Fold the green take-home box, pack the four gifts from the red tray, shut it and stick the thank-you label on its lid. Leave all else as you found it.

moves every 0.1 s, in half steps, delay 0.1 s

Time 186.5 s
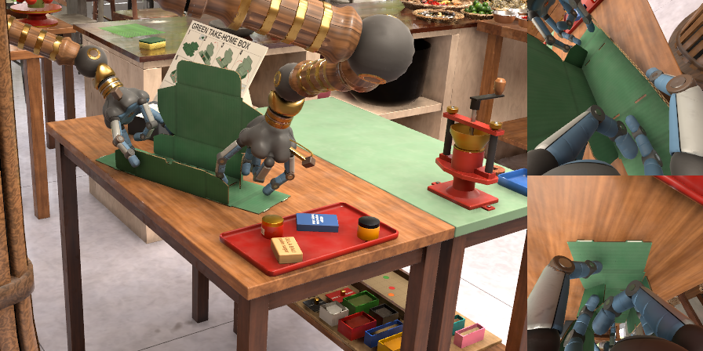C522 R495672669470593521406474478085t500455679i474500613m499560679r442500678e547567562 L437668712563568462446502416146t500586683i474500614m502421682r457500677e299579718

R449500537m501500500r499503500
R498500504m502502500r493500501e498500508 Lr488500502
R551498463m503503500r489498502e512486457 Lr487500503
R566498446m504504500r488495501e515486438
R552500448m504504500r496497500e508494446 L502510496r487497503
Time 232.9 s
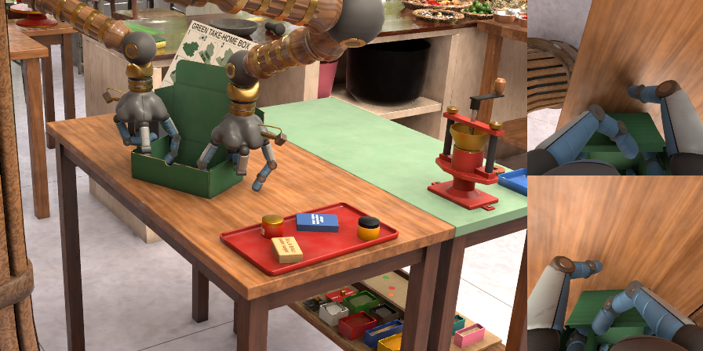C522 R489676678497600503402498480088t500455679i474500613m503563679r439507680e539560595 L429676713502600499475502597086t500544678i474501613m499439680r440499679e335564737

R494524495 L510502489505498504500
L512494488i500499501m499500499r499499499
L512484488i500498503m496497498r498495498
Rm492499500r497494499 L515474487i500496505m493495498r496491498
Rm491499500r495491498 L516472486m495495498r498492498
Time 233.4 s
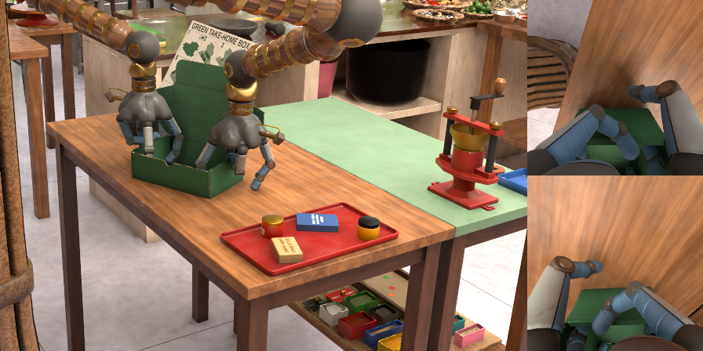C522 R488676678497600503402498479085t500455679i474500613m506560679r442504680e539560596 L431674712501600500474500597084t500544678i474501613m500441679r440501679e338564738

Rm491499500r495491498 L520480485i499497503m498497499r500499500
Rm491500501r496491499 L523488485i499499499m503500500r502504500
Rm491501502r498492500 L517496488i499501496m508504501r503506501
Rm491500502r500494502 Li500503497m505504502r504508502
Lm501503501r505509502
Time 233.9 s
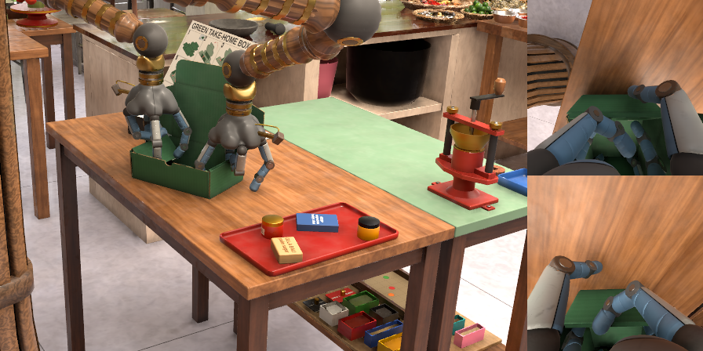C522 R488677677498600501403498477084t500455679i474500613m501559677r437498677e538560597 L435670708500600501474499597087t500544678i474498615m499437678r439498678e343563739

Lm499503501r503504501
Rm502502502r505505502 Lm499501500r502500500
Rm506502502r505507502 Lr501495499
Rt500500499m509502502r505509502 Lr498492498
Rm509501502r505509502 L500500500r496491498
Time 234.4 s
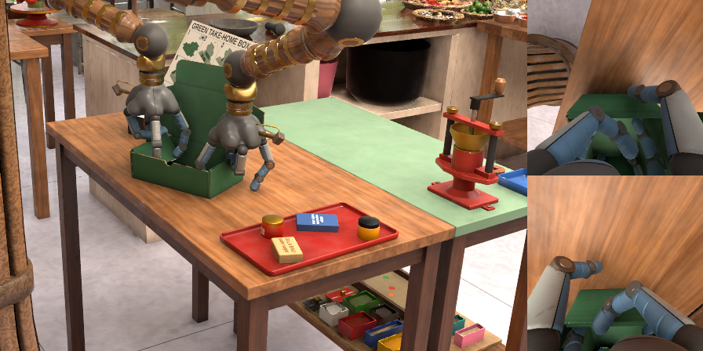C522 R488676678498600502402498478084t500456679i474500613m499560678r439499678e539560597 L435670708500600501474499597084t500544678i474500613m500441679r442502680e343563739

Rm507499502 Lm500499500r496495499
Rt500499501r503503502 Lr499502500
Lr501505501
Lr502505501
Lt500493503m500498500r505502502
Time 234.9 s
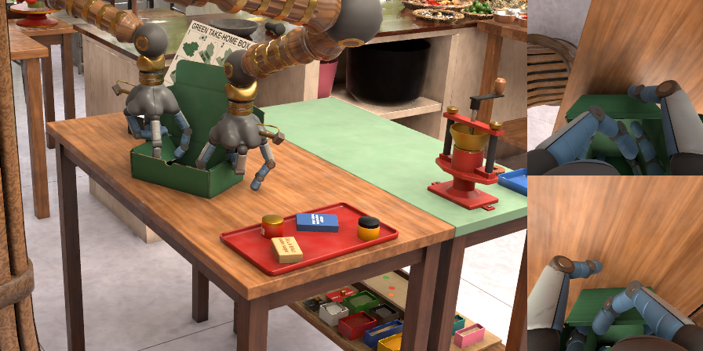C522 R488676678497600503402498479085t500455679i474500613m502560679r443505679e539560596 L435670709500600500474500597085t500544678i474500613m500440679r439497678e343563739

Lt500492502r505501502
Lt500492502m500506502r500501500
Lt500492501m500505502
Lt500491501m500505502r510500500
Lt500491501m500499498r505500502
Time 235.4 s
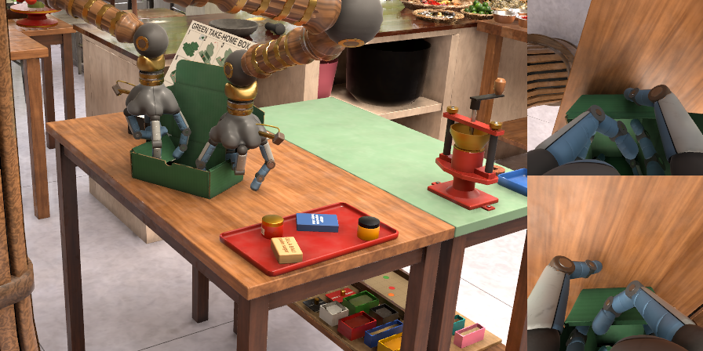C522 R488676678497600503402498480085t500455679i474500613m502559679r443504680e539560596 L435670709500600501474500597074t500535681i474500613m500441681r441500680e343563739

Lt500491500m500512498r505500502
Lt500491500m500505502r498500498
Lt500490499m500505502r512500497
Lt500490499m501505502r505500502
Lt500489498m502505502r505500502
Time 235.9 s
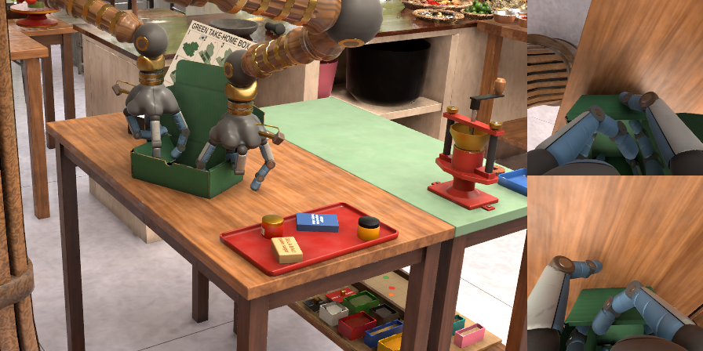C522 R488676678497600503402498480085t500455679i474500613m502559679r443504680e539560596 L435670709500600501474499597056t500523683i474500613m499447682r447500680e343563739

Lt500486496m501506502r505501502
Lt500481491r506501501
Lt500476486m500506501r506500501
Lt500477485m500506501r506500501
Rt500501500m491505500r493492499 Lt500479485m499506501r506500501
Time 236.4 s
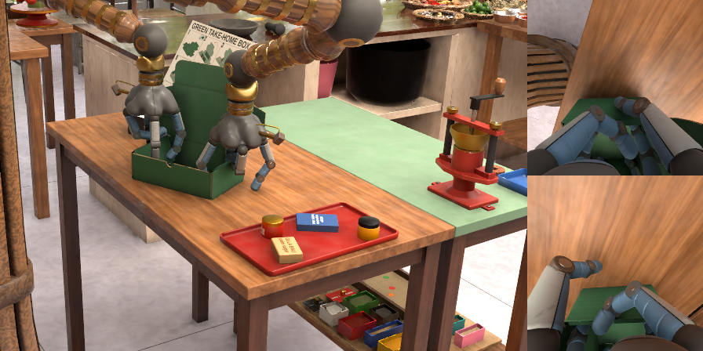C522 R488676678497600503402498479082t500455679i474500613m506557678r446504679e539560596 L435670709500600501474499597037t500509679i474500613m500452684r456500683e343563739

Ri500500501m491508500r494491498
Ri500501502m491511501r494491499
Ri501502505m491512502r490491500
Rt500499500i501503507m491509502r488491501 Lt500503502r509501499
Ri502504509m491505502 Lt500506503i501500501r509501498
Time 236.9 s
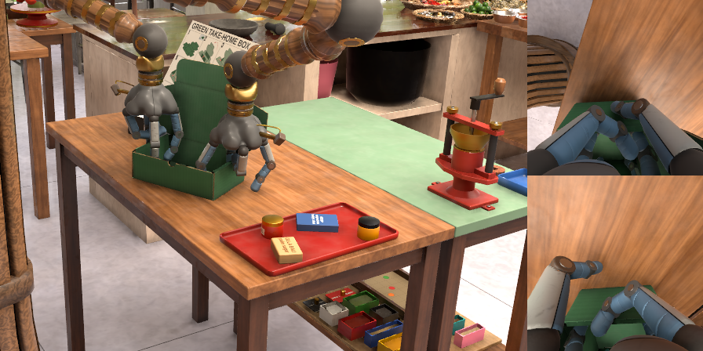C522 R489677677498600502403499478083t500456679i474499611m501559677r443500677e539560596 L434670709499600501474499597027t500502675i474500613m499456686r461499684e342563739

Lt500508504i501499502m500503500
Ri501500502m505497502r500503502 Lt500504501i501500501
Rt500499501i501498504m509495502r505506502 Lt500497498
Ri501496505r505509502 Lt500489494i500500499
Ri501496506m509495502r505509502 L503500499t500483490
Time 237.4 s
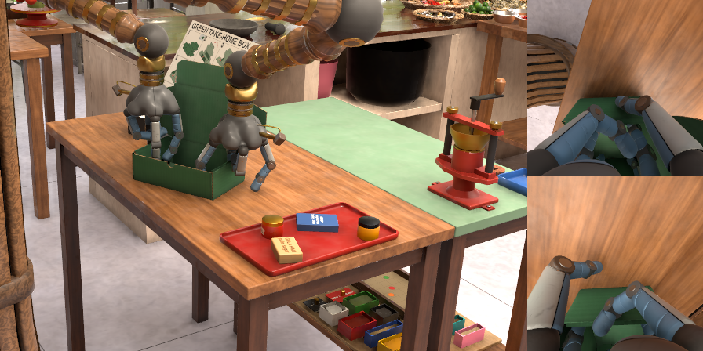C522 R489677677498600502402498478086t500456679i474500612m497561677r440498678e539560596 L435670708500600501474499597035t500514680i475500614m499459686r466499683e343563738

Ri501498506m509495502r503509502 L503508499
Ri500501506m508495502r500507502 L503516495t500493496
L505518494t500493497
L505524494t500493498i500501503
L507528495i500501505
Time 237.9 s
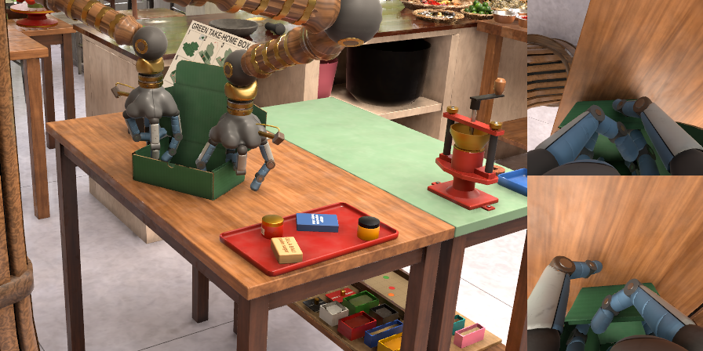C522 R488676678497600502402498480083t500455679i474498613m503558679r445504679e539560596 L435672709500600501474499597028t500507677i474500610m499459686r468498682e342564738

L510528494i501501507r503501499
L510524494i504501511r504501499
hold
hold
Lt500507500i503500510m501494499r494500499
Li503499511
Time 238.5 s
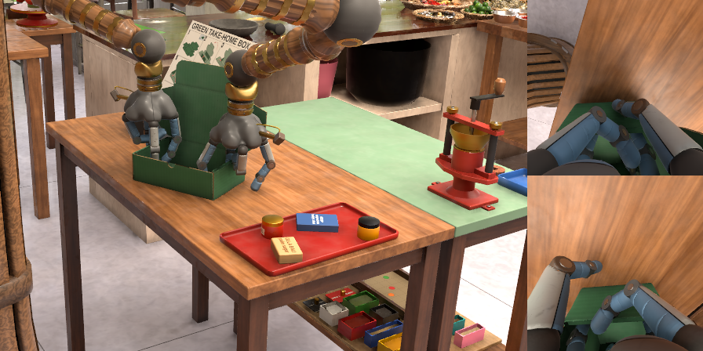C522 R488676678497600503402498480082t500455679i474498613m506556679r444504679e539560596 L434673709501600502474499597027t500506678i473500605m499459686r470500682e342565738

Lt500508500
Lt500508500i503497511m500494499r492500500
Lt500508500i503496511m500494499r491500501
Lt500508500i503496511r490500502
Lt500508500i503496511m500495499r489500502
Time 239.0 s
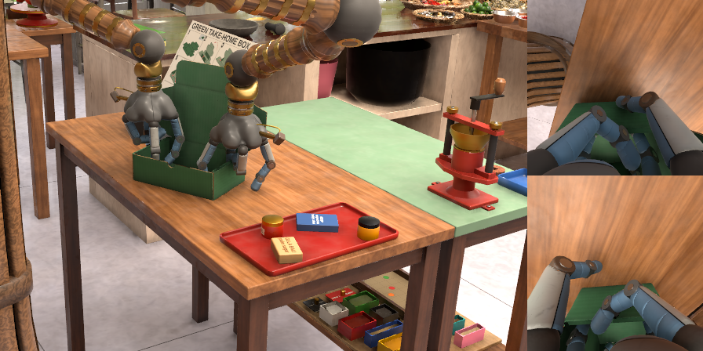C522 R489676678497600503402498480082t500455679i474498613m506556679r444505679e539560596 L435674709502600501474500597047t500518677i475500602m500451684r460500681e341566738

Lt500508499m500495498r490500501
L508518493t500510501i503497511m500495499r491500501
Lt500512501m500495498r493500500
Lt500512502i503498511m500495498
Li503498511m500495498
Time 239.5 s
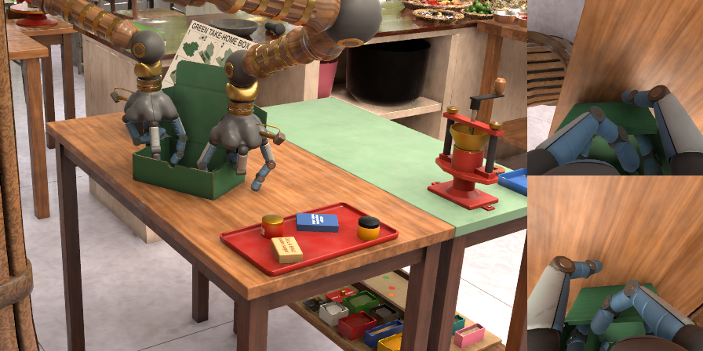C522 R489676678497600503402498480082t500455679i474498613m506556679r444505679e539560596 L435674709502600500474500597068t500532678i476500600m500444682r446500683e341566738

L508514493i503499511m500496498
L508502488500496504500m500499498
L509490482500492504500i503499510r499500500
L512492479i502498508
L514500480i500498506
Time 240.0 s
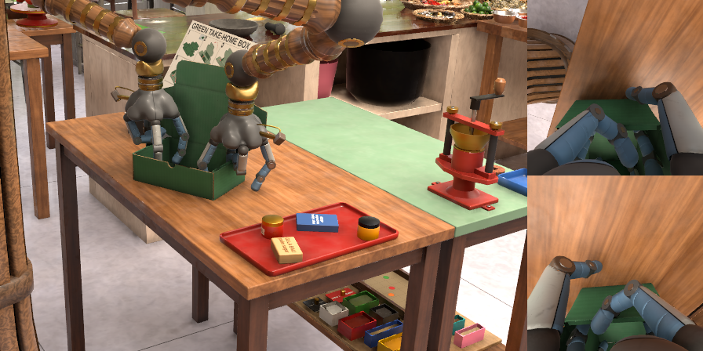C522 R489676678497600503402498480082t500455679i474498613m506556679r444505679e539560596 L436672708502600500471501596080t500540679i478500605m500441679r444499683e342566738

L509514486i498499502
L502524492501500503500i496500499
L499528497i496501498e514510498
L500528500i497502501
L502524501i500503507
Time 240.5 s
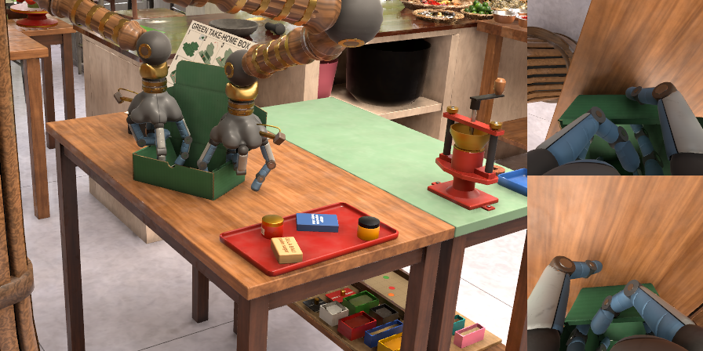C522 R489676678497600502402498480082t500455679i473498613m506556679r444505679e539560596 L437674705500600500471500596080t500540679i474499600m500441679r443499683e346567737

Li502503510
hold
Li502502511
Li502501511
Li502500511
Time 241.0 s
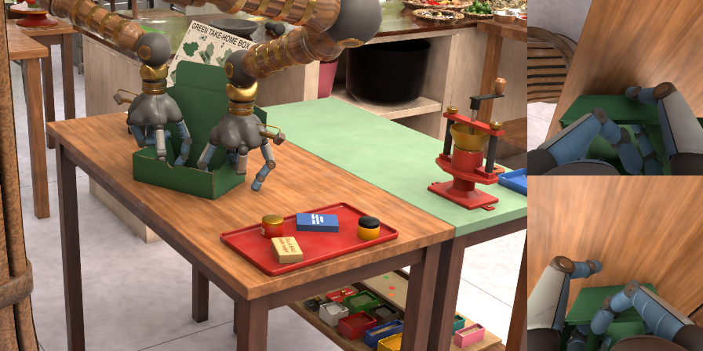C522 R489676678497600502402498480082t500455679i473498613m506556679r444505679e539560596 L437674704500600501471499596080t500540679i473501600m500441679r443499683e346567737

Li502499511
R496520494 Li502498511
R492508498
R488492501
R486468497i501503500m492505499r495493499e496472522 Li503500511
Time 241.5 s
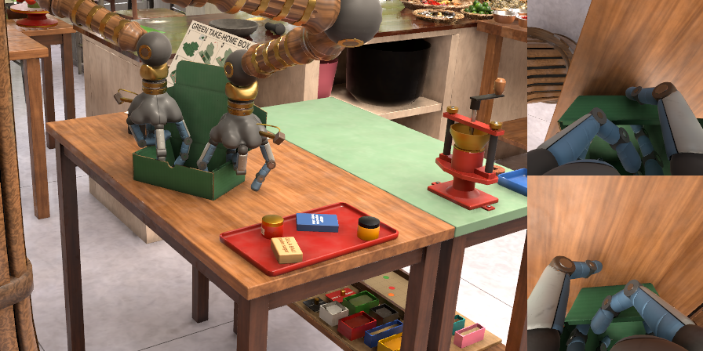C522 R489676678498600502402498480081t500455679i474498614m506556680r444505680e539560597 L437674705500600501471499596080t500540679i473499601m500441679r443499683e346567738

R486444493i501504497r495491498e502460514 Li503501511
R492428485i500503495m494504499r497494498e512450497 Li503502511
R498426481i500500499r499500500e514454489 L500520500i503503511
R501436480m501500500e513460486 L499508497i503504511
R500452482 L495492496
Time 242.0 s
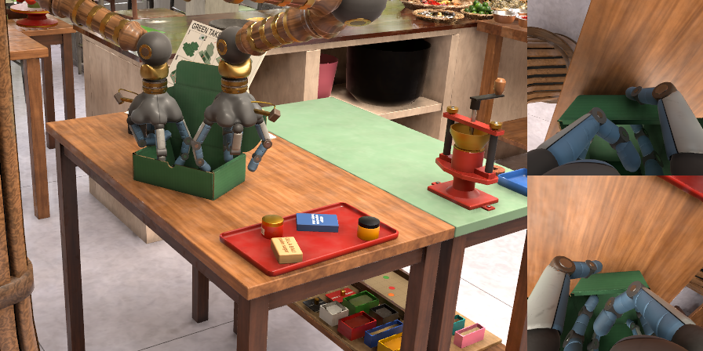C522 R486661675500600501402500479085t500455679i475502612m499560679r440499679e541550597 L438674705500600500471500596080t500540679i473500602m500441679r443499683e346567738

R498476490 L493474492i503502510
R498492495i500499500 L490456488i503499510
L486438484i500497505r501500500
L484432483i498498501r502501500
L486442484i498499497r503501500
